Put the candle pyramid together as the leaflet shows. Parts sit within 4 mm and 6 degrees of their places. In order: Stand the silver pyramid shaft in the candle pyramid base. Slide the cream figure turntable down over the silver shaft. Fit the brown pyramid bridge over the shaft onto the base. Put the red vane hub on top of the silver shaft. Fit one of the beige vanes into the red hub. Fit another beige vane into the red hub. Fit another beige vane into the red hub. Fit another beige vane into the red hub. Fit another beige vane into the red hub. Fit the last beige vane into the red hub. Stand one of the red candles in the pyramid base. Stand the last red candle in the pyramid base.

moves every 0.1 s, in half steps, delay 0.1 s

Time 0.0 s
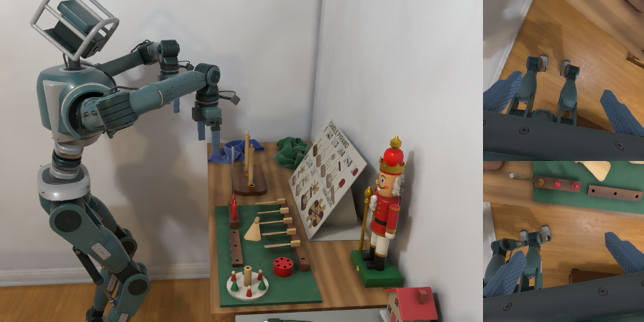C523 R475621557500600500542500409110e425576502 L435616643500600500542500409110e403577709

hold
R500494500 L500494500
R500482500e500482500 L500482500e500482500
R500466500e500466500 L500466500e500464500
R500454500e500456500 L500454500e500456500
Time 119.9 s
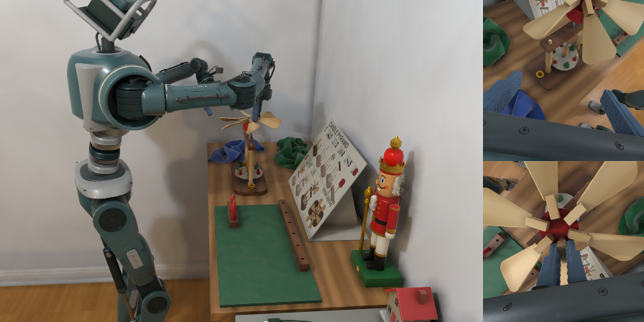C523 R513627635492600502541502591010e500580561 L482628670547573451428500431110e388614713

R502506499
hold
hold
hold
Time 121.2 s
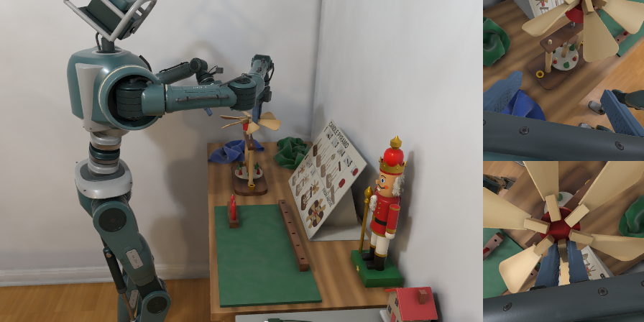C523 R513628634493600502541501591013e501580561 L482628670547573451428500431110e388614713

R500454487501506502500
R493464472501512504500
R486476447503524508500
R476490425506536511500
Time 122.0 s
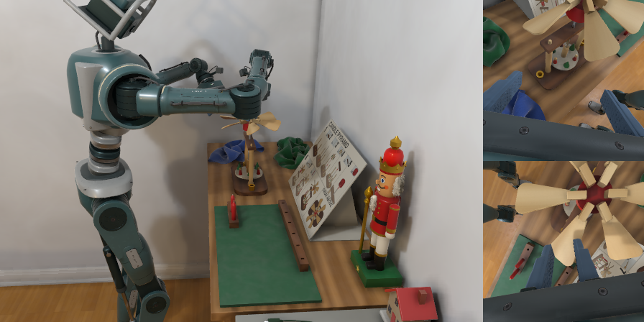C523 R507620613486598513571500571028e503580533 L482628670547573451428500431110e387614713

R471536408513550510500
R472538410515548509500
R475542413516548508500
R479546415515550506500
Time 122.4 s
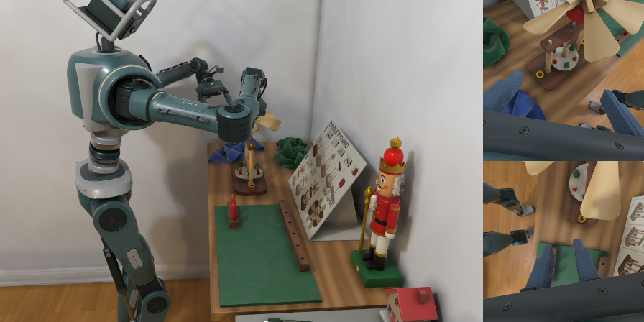C523 R501628593488595529592500539028e494586504 L482627670547573451428500431110e387614713

R480552416515550503500
R481558421517550502500
R483562424518550501500
R486568427517550499500
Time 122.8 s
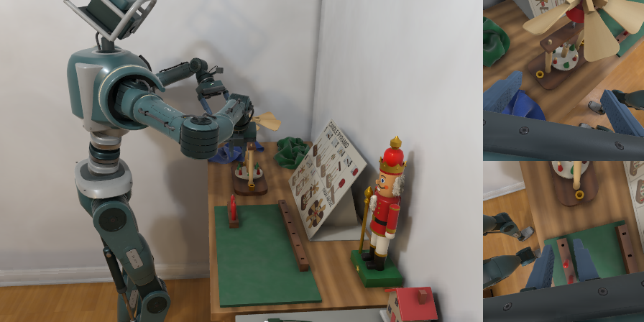C523 R496639574499590543600500500028e474585479 L482627670547573451428500431110e387614713

R490572432515550496500
R492572435516548495500
R492562445513540494500
R493552459509534495500e474496490 Le500500500
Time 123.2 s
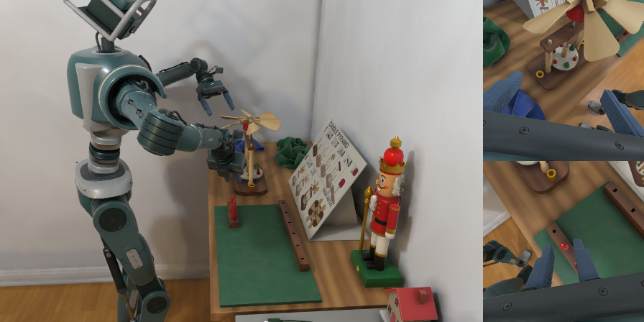C523 R493655559520584551593500462028e455577468 L482628670547573451428500431110e387614713

R496550465509530495500e484510492
R498546468508526494500
R496540472506522495500
R498524484503514498500
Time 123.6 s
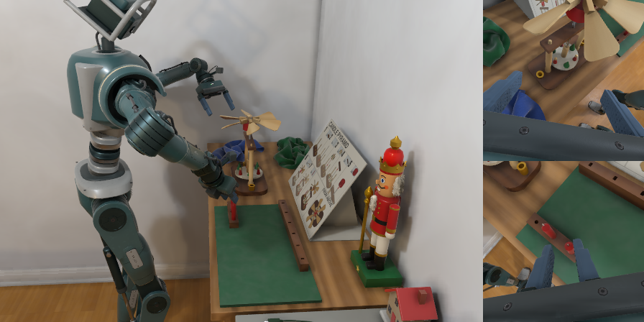C523 R492666551536579550581500442028e451578467 L482627670547573451428500431110e387614713

hold
hold
R500500500500500500500
hold
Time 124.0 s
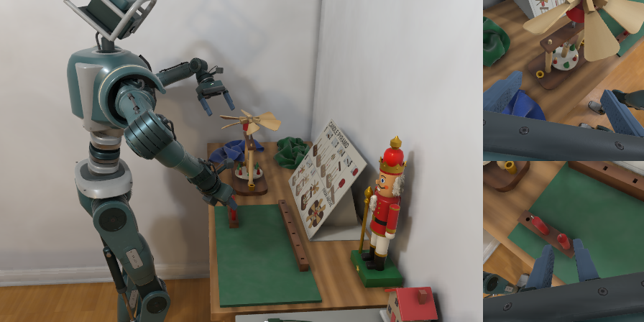C523 R492669549540578549577500437028e451579466 L482628670547573451428500431110e387614713

hold
R509512508
R514524514
R512524516
R509518511
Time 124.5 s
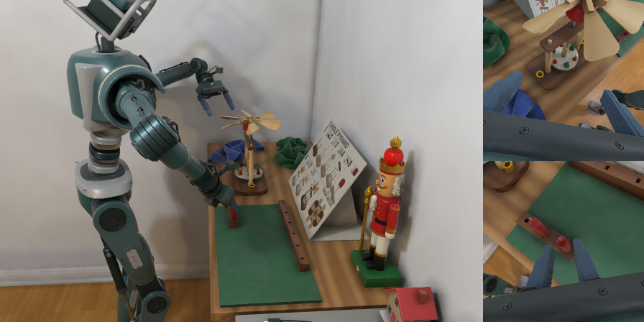C523 R493671550540578549577500437028e455581468 L482628670547573451428500431110e387614713

R507514509
R506510508
R504508505
R502506503
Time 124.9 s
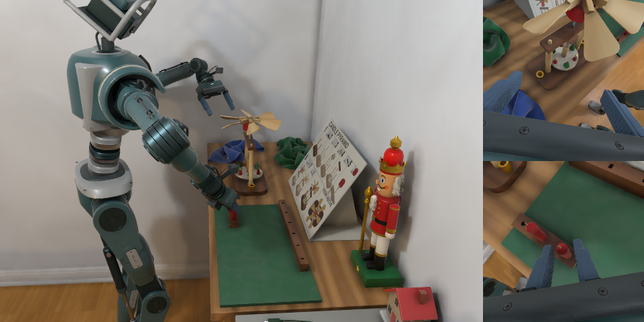C523 R495675552540577549577500437028e459583470 L482628670547573451428500431110e387614713

hold
hold
R500500500500500500472
hold
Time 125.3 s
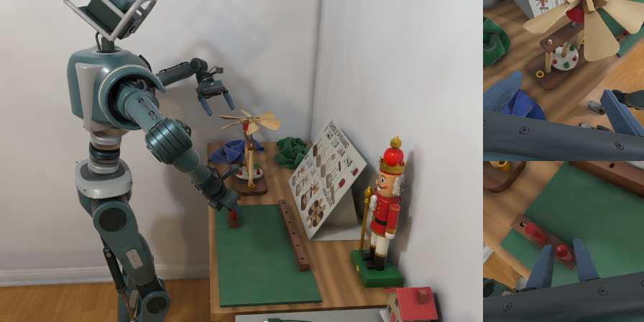C523 R495675553540577549577500437028e460584471 L482628670547573451428500431110e387614713

hold
hold
hold
hold
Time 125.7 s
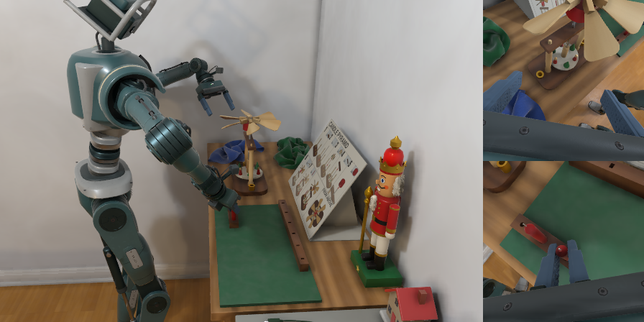C523 R495675553540577549577500437013e460584471 L482628670547573451428500431110e387614713

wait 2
R500480500
R500458500
R501448502
R504446505
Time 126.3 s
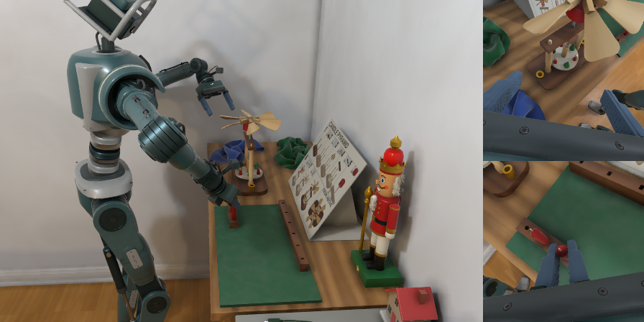C523 R495669553540578549577500437013e457582469 L482628670547573451428500431110e387614713

R515456516500498500500
R525472529500494500500
R538490549500492500500
R546504565502490499500
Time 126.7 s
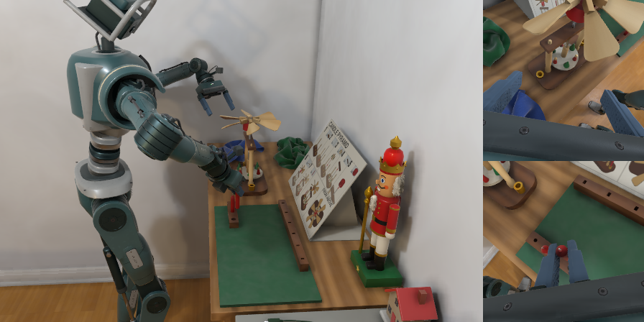C523 R499661558538578550579500439013e456580468 L482627670547573451428500431110e387614713

R540512583502490499500
R527512593500490500500
R516508597500488500500e582526568
R507508599500488500500
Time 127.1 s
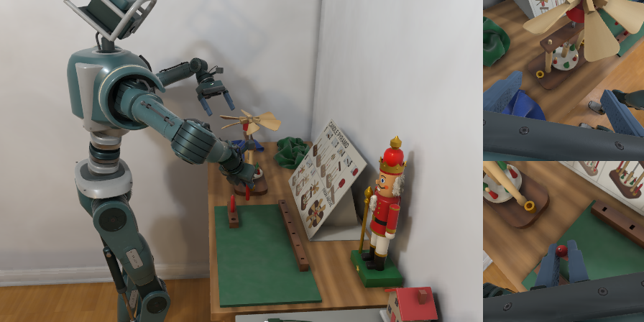C523 R507664577534578553584500446013e473588479 L482628670547573451428500431110e387614713

R504508599500488500500
R504508599500488500500
R509506595502488499500
R513504587503490500500
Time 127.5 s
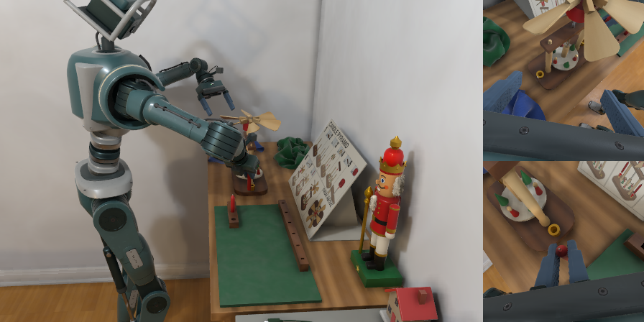C523 R508666599529578556589500454013e489593496 L482628670547573451428500431110e387614713

R512504570501492502500e532506564
R510502548500494500500e523498548
R506500523
hold
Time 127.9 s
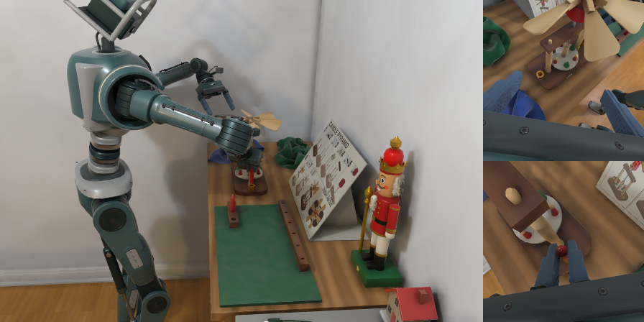C523 R511667612525577558591501459013e496595510 L482628670547573451428500431110e387614713

hold
hold
hold
R500506500
R502512499
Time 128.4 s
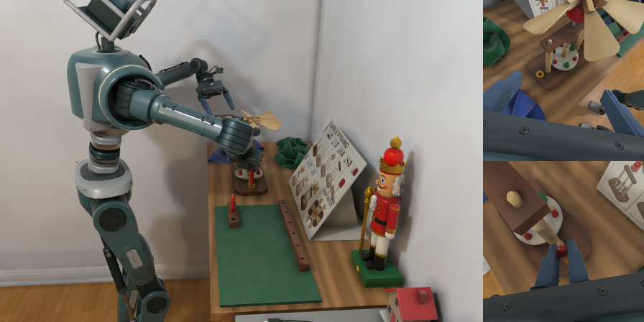C523 R511667612525577558591501459013e496595511 L482628670547573451428500431110e387614713

R502512499502500499500
R500510500
R500510500
R500512500
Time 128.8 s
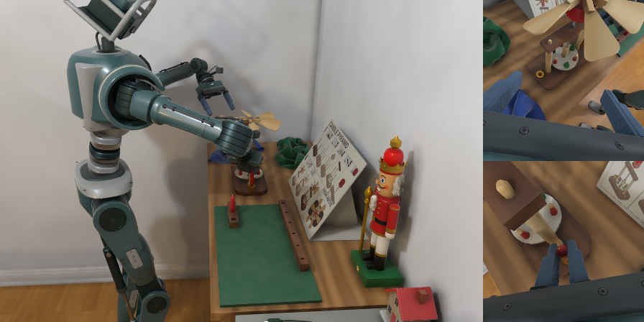C523 R511669612526577559591501459013e496597511 L482628670547573451428500431110e387614713

R500520500
R500526500
R500524500
R500520500
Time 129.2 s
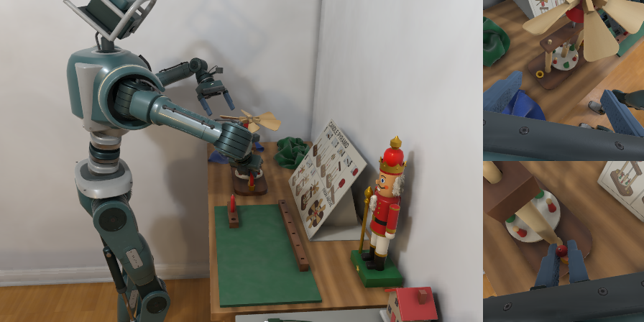C523 R511673612526577559591501459013e495599512 L482627670547573451428500431110e387614713

R500516500
hold
hold
hold
R500508500
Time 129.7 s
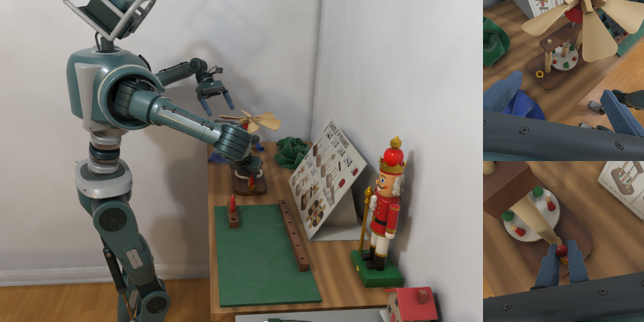C523 R511673612526576559591500459013e495600512 L481627669547573451428500431110e387614713

R500502500498500501510
R500502500498500501508
hold
hold
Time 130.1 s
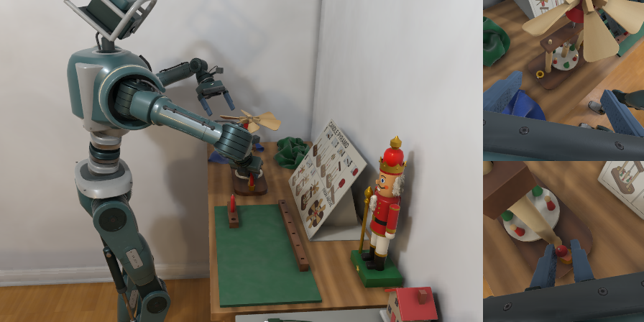C523 R511674612526577558591501459021e495600512 L482628670547573451428500431110e387614713

hold
hold
R494484487 L488506484500500500460
R489468476502500499500 L474512464500500500460
R486458466 L464518444500500500460
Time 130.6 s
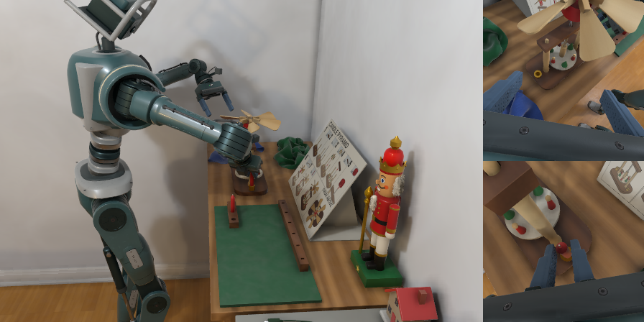C523 R510671610526577559591500459021e495599510 L480628667547573451428500431104e387614713

R485456458 L459526428501502502460
R487460444 L458530418501502502460
R488468430e465462433 L463530414500502500460
R493474417 L471532411500502500460
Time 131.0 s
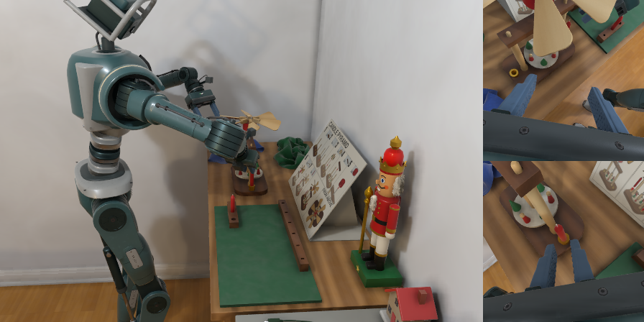C523 R507662599526576559591500459021e490593499 L471634651546574451427500431068e383618711

R497480408 L478534411500502500464
R497482403 L487534409
R496482401498500501500 L491536408501500502500
R497482403 L495536407
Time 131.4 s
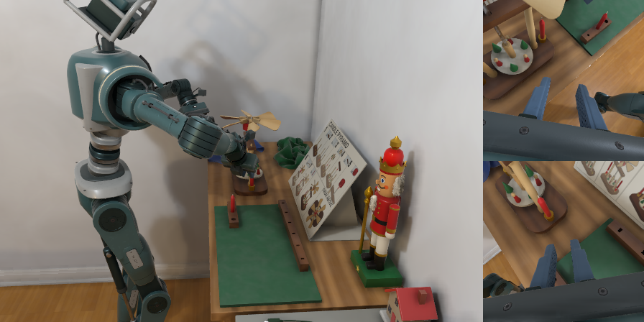C523 R506657579526577559591501459021e477585482 L467642631546574451427500432032e388627705

R496482404 L504534408501502502500
R496482404 L509536409
R497482403 L513536410
R497482403 L520536413
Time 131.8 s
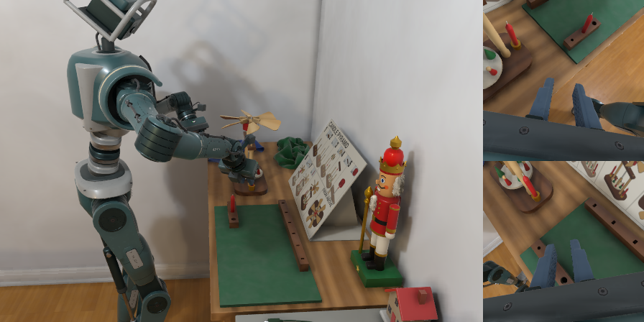C523 R505653557525577559591501459021e455582468 L468650610544575451426500433027e398637692

R496482404e412496475 L527534412500502500500
R497484406498500501500e418502486 L533534413
R497484413e428508493 L538534416503502500500
R497486431 L545532418
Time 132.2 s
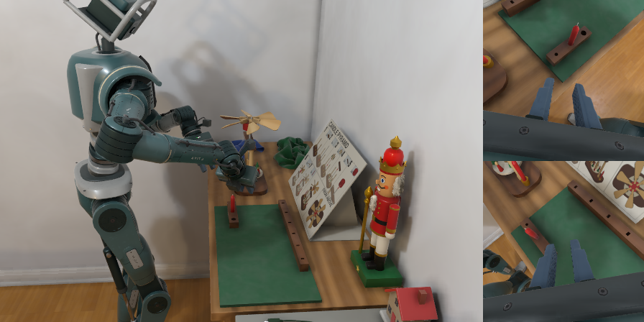C523 R504649536525577559591502459021e435580463 L475658590544575451425500433027e408644676

R498492453 L552530424
R500496474 L555530431
L556526438
L547520453
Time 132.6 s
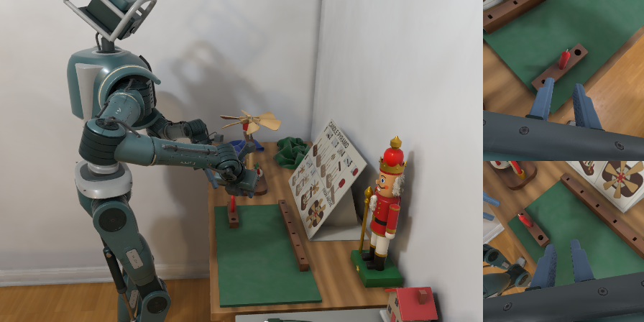C523 R503647527524577559592502460021e427581462 L486665573543576452425500434027e418644660

L535514470500502500500
L519506488
L506502498
hold
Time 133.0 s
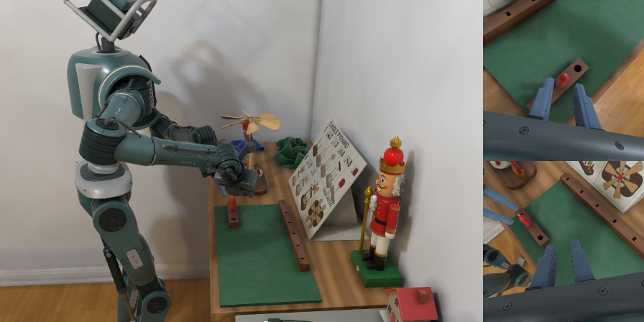C523 R503647528524577559591502460021e427581462 L492668568543576451424500435027e423642652

hold
L507514492500498503500
L513526487
L513526487
L510518490
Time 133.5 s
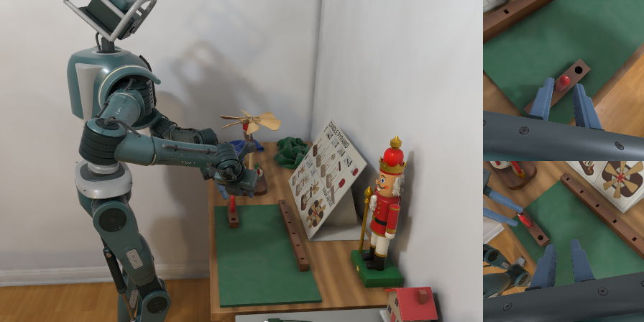C523 R503647528524577559591502460021e427581462 L494671566542577452425499434027e424642650

L507512489
L507512492
L505508496
L503504498
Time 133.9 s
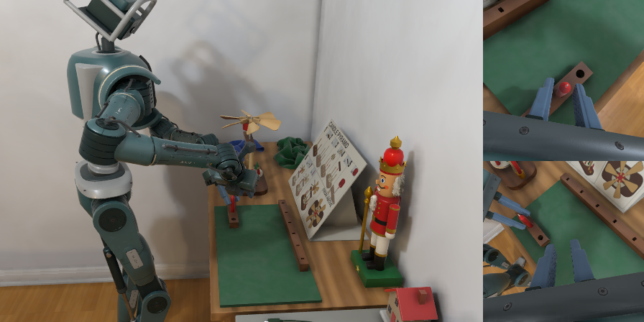C523 R503647528524577559591502460021e427581462 L496674564542577452425499434027e424642647

hold
hold
L500500500500500500472
hold
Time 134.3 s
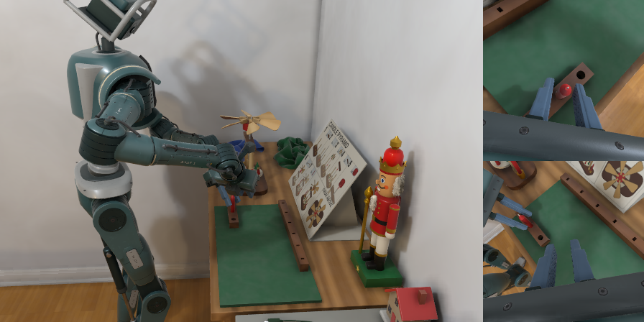C523 R503647528524577559591502460021e427581462 L496675564542577451425499434027e424642647

hold
hold
hold
hold
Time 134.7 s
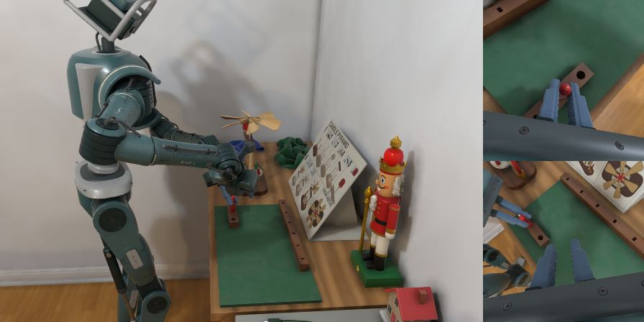C523 R503647528524577559591502460021e427581462 L496675564542577451425499434013e424642647

L500480500
L500458500
L499444498
L494442502
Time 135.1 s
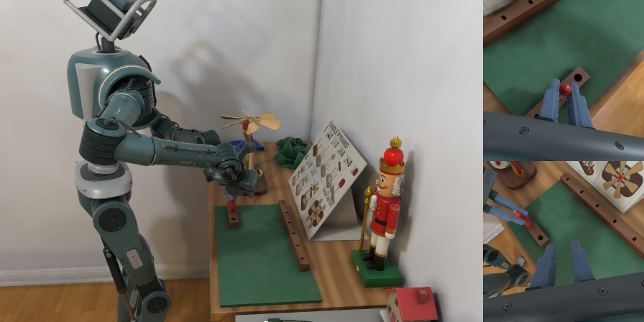C523 R503647528524577559591502460021e427581462 L496669564542577451425499434013e425641647

L482448509
L464462516
L442476523500502500500
L425492531
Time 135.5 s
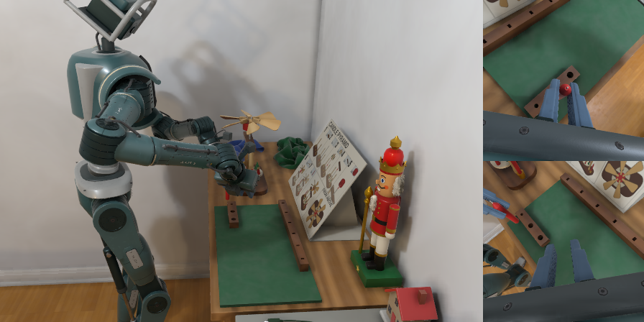C523 R503647528524577559591502460021e427581462 L490658566542576451425499434013e426640650

L414504537
L411512539500502500500
L414516550
L421516562501502502500
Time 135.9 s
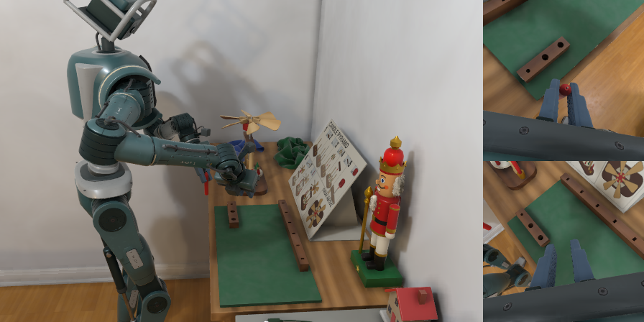C523 R503647528524577559591502460021e427581462 L471659574542576451424500435013e415646660

L434516575501502502500
L450514585500502500500
L469512593500504500500
L484510599
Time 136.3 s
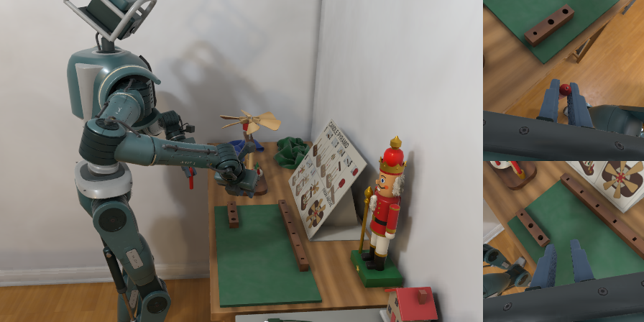C523 R503647528524577559591502460021e427581462 L458662592541576450423500436013e400647677

L498508601
L511506601500502500500
L524504598
L534504595503502500500
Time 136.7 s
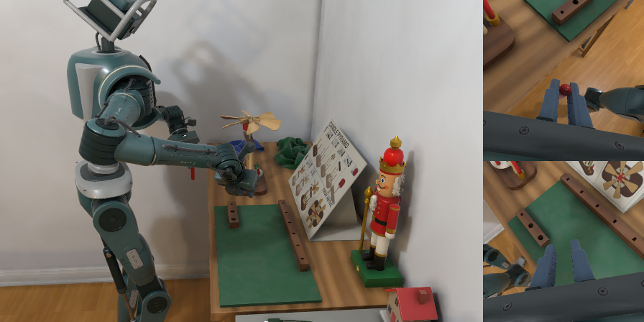C523 R503647528524577559591502460021e427581462 L459663615540576450422500437013e388637696

L546504591
L555504586500502500500
L562504581
L568504574
